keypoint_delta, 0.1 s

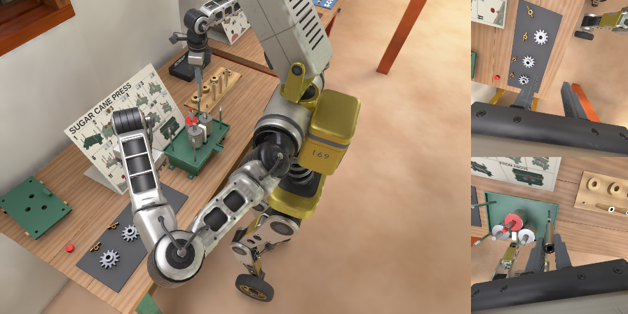R -97 688 892, 0 100 0, 9 0 100, 16. L -198 668 436, 0 100 0, 92 0 -40, 42. Base. Camera 975, 4 79 61, 100 -5 0

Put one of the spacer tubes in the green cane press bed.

R495503502501500516498500484 L500500500 B500500500
